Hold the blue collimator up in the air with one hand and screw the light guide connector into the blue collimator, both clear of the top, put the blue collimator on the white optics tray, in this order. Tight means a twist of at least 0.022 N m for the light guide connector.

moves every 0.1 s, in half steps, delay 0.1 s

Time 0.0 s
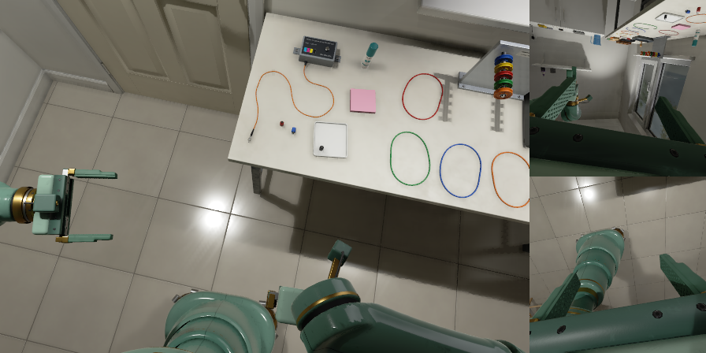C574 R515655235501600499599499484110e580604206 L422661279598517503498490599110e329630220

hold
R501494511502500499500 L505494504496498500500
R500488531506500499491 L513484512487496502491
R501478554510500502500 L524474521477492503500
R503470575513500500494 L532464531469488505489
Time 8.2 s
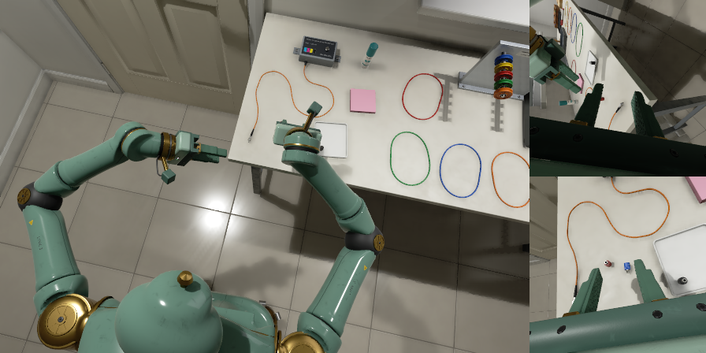C574 R518709346503577564598510484045e558707267 L468707322587550502450587498040e358701291

L499500498
hold
L500500500498500501500
R500504500494500501500 L505498504494496501500
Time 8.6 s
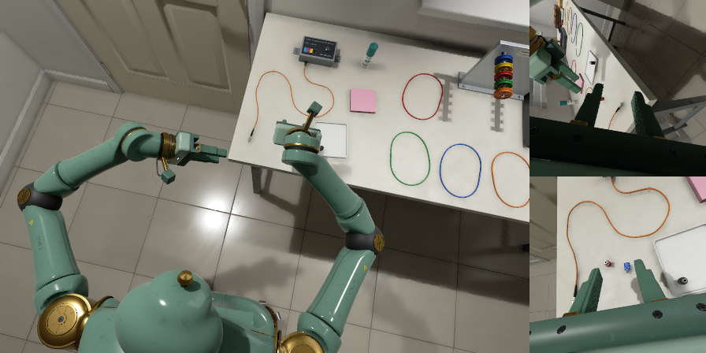C574 R518709346503577564598510484045e558707267 L468707322587550502450587497040e358701291

R500506500487502500500 L509496509487492500500
R501508497480502501500 L514496513479490499500
R502508499474502502495 L518494518475486499500
R502512499470502502500 L523494522472482498500
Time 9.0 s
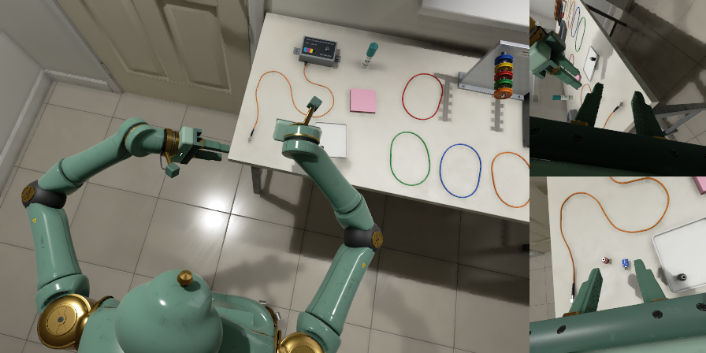C574 R518711346503584555598509482045e556704269 L471707325587550501451585484040e361701292

R500512500469500500500 L522494525470482499500
R500512500467500501500 L522492525469482500500
R501512497468502503492 L523492524469480500493
R501510497467502501500 L523492524468480499500
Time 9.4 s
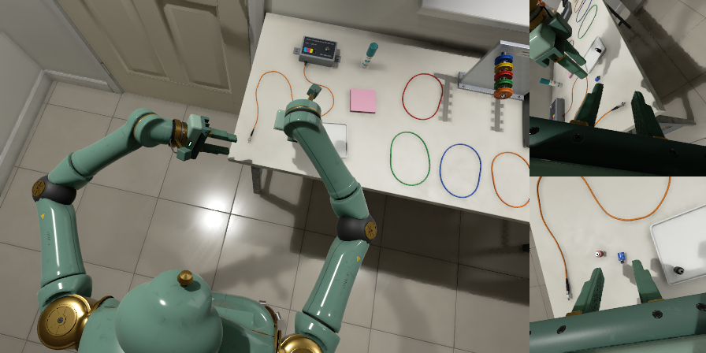C574 R518714346502595533598506479032e551697273 L476705330586550501455579458040e367699295

R501510497469502500500 L523492524468480499500
R501512497471502501500 L522492525468480499500
R501514497474502502500 L523492524469480500500
R502518499480502501500 L523490524469482500500
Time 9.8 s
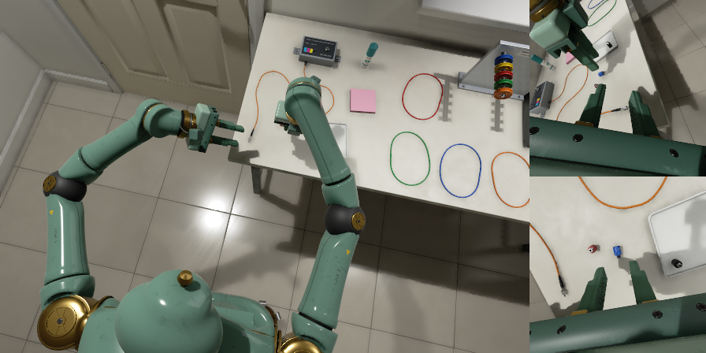C574 R518717346500600510597502477032e542689277 L481704336587550501464565433033e374698297

R500520500487502500500 L523490522470482499500
R499520498491500500500 L518494518477484498500
R499516498 L511496512484490499500
L505496506491496500500
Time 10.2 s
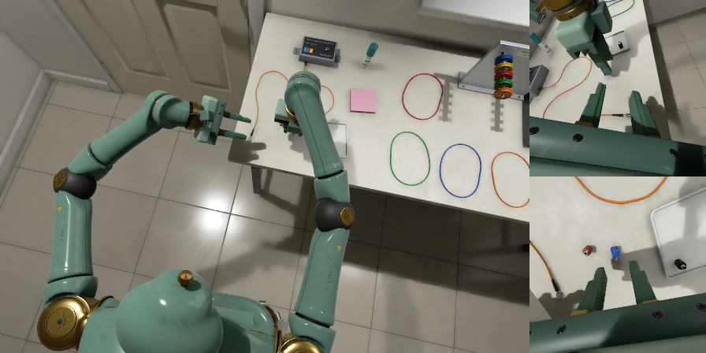C574 R518721345500600500597500476032e536688279 L485703340587550501473550418033e381696299

hold
hold
hold
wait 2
R501498497
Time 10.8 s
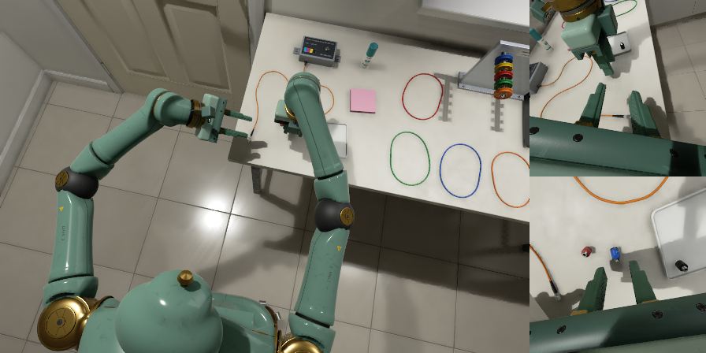C574 R518722346500600500597500476032e536688279 L486702341587550501473548416033e382696299

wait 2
L499498498
R499498498
Re507486496
Re511474495
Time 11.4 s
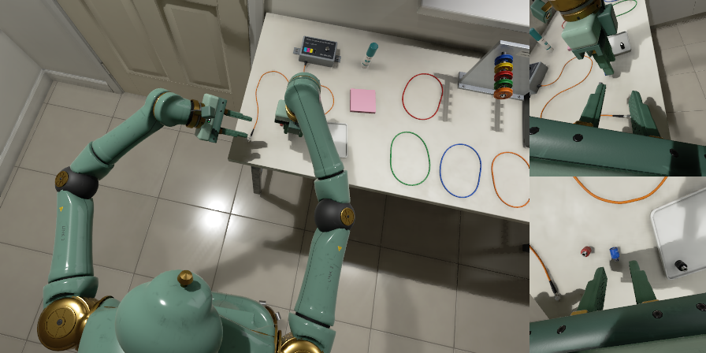C574 R519722345500600500597500476032e536688279 L486702341587550501473548416033e382696299

R499498498e511470495
R498500496500500500500e509470495
Re507470496
Re504470495 L501498497
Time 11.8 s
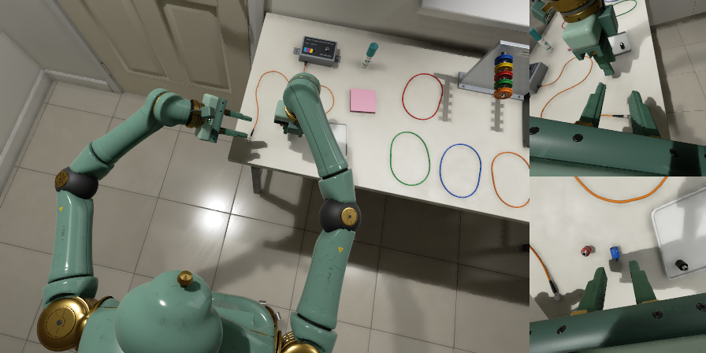C574 R518722345500600500597500476032e538682278 L486702341587550501473548416033e382696299

hold
hold
hold
R500504500500500500492
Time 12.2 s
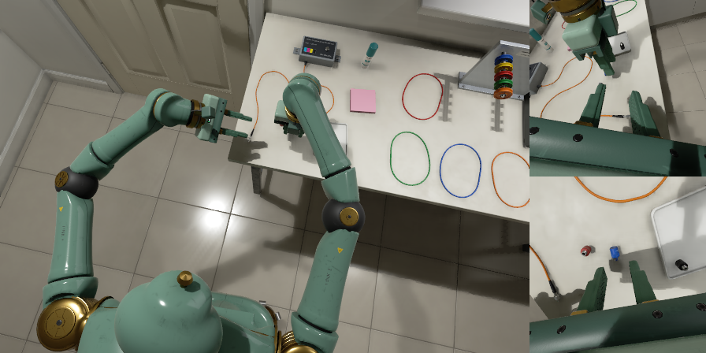C574 R518722345500600500597500476032e539679277 L486702341587550501473548416033e382696299

R500510500500500500486
R500516500
R500518500
R499518498
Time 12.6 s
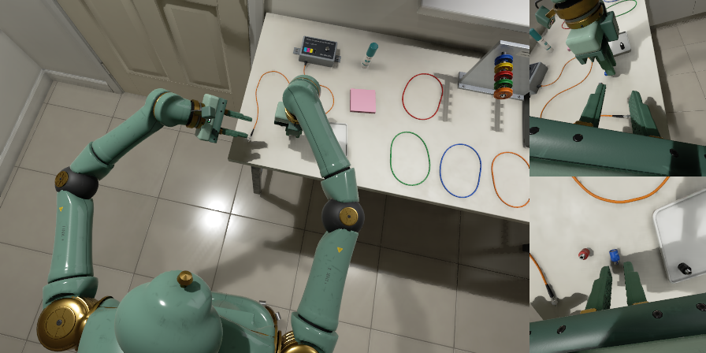C574 R519725346500600500597500476018e539680277 L486702341587550501473548416033e382696299

R501518497
R502514499
R500508500
hold
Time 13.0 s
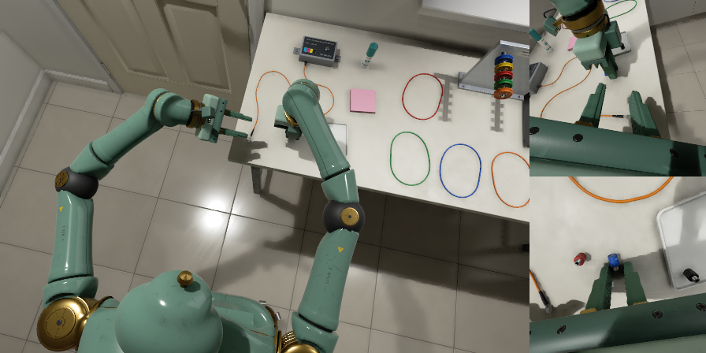C574 R519729346500600500597500476018e540682277 L486702341587550501473548416033e382696299

hold
R499500498500500500482
hold
hold
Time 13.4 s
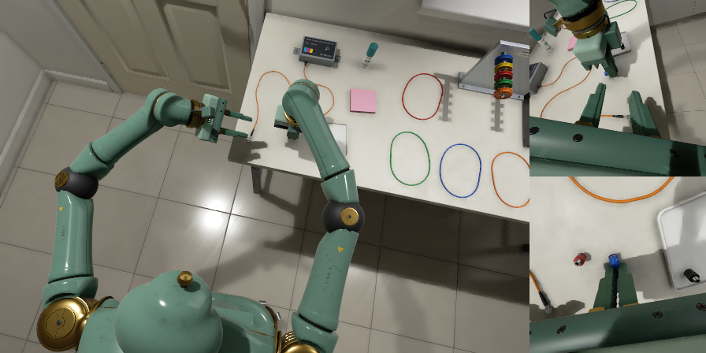C574 R519729346500600500597500476005e540683277 L486702341587550501473548416033e382696299

hold
R499494498
R499484498500498500500
R500474500503492501500
R500468500508482503500
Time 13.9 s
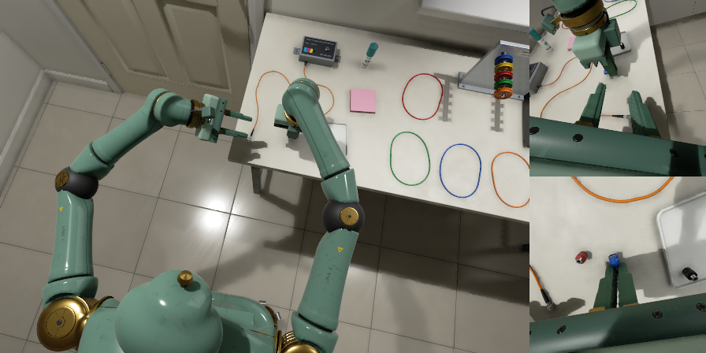C574 R518727346500600500597500478005e540682277 L486702341587550501473548416033e382696299

R503470501511470503500
R504474503514458506500e532496488
R502478504517450507500
R501480502520444508500
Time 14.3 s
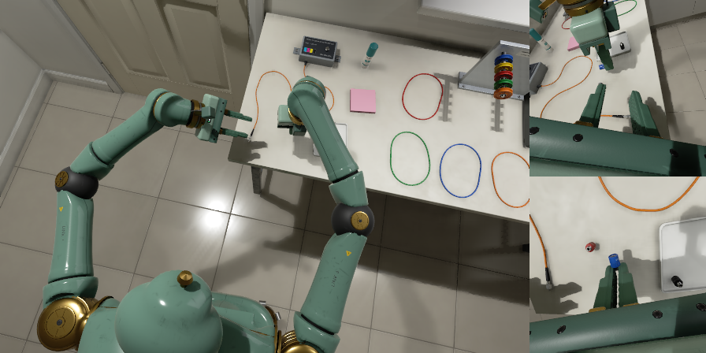C574 R519721346495599509600504503005e544680275 L486702341587550501473548416033e382696299

R501480502521440510500 L506498499497498499500
R501482502521440510500 L517498503493494499500
R501482502522442507500 L532500506488492499500
R501482502522442507500 L545500508484490499500
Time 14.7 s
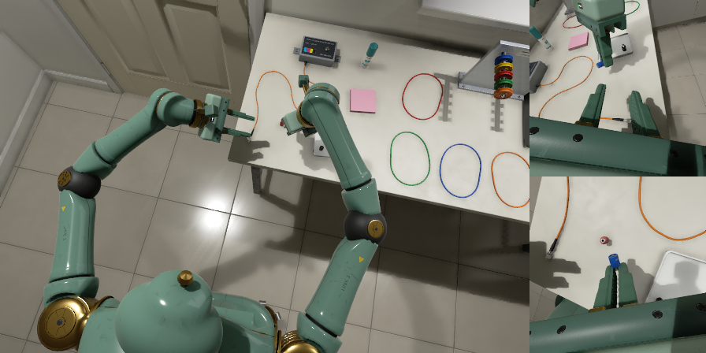C574 R519717347482597519588507547005e552684272 L488702342587550501476545414033e384696300

R500482500520440508500 L557500511479488499500
R500482500520440508500 L563498513476486501500
R500484500522440509500 L563498513476484501500
R501482497522440509500 L560500512479486499500
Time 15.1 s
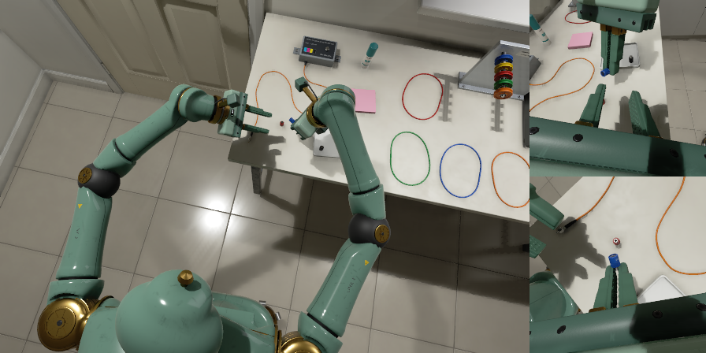C574 R519713348467592522558501582005e555688270 L501703344587550501484529406033e396694301

R501482497520444508500 L553502511484488499500
R499484498519448506500 L542502508487490500500
R498486496516456505500 L530502505491494500497
R500488496513466504500 L519502502
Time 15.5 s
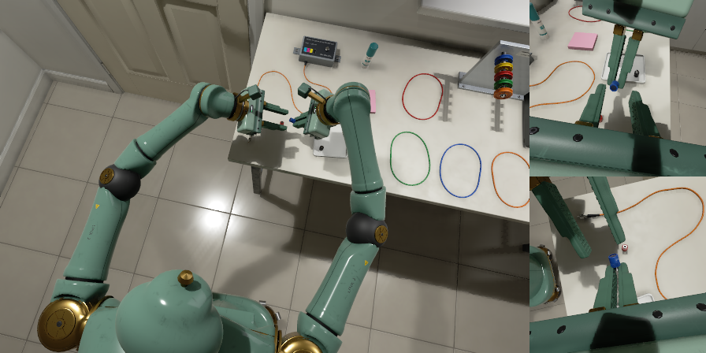C574 R519710347453586519520490597005e555690271 L512704346586550501491517402033e410692299

R501492497508478503500 L511502499
hold
hold
hold
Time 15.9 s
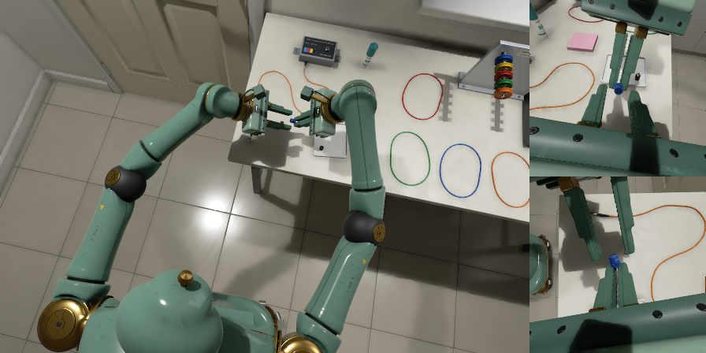C574 R520709347449584516507485599005e553690272 L514704347587550501492517402030e413691298

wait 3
L502494499501498502494
L505492497502496504488
L510498497
L513504498
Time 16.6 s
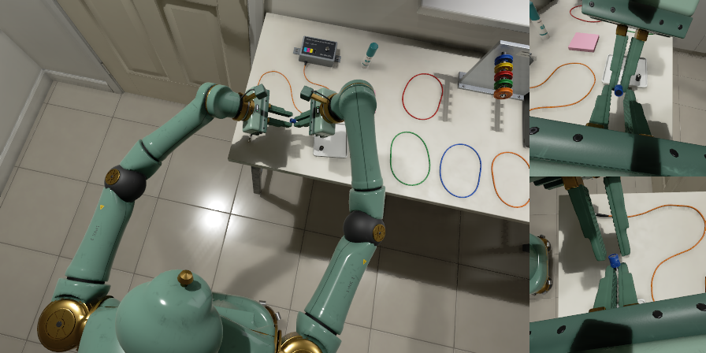C574 R520709347449584516507485599005e553690272 L514704347586551503493517402018e414690298

L509504500
L504502500
hold
hold
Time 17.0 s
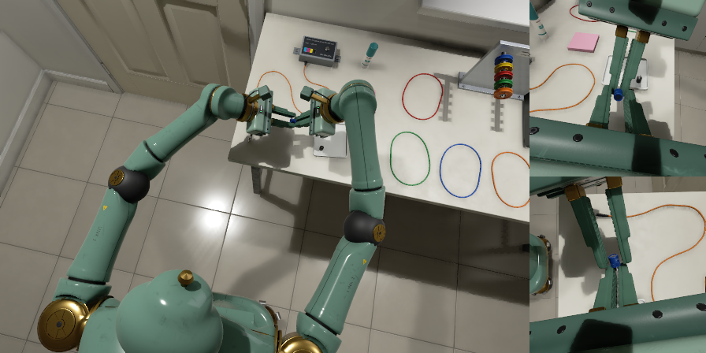C574 R520709347449584516507485599005e553690272 L516705347586552503493517402018e416690298

hold
L499498498500498500482
hold
R499498498
hold
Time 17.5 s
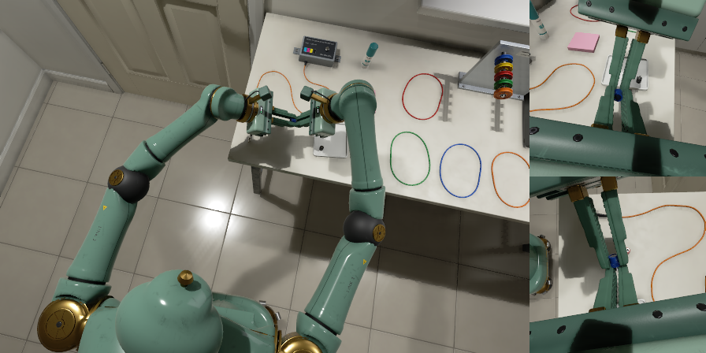C574 R520709347449584516507485599005e553690272 L516705347586552504494517402011e416691298

R499498498500500500511
hold
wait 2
R502498499 L492494497
R506500499502498499500 L479486495
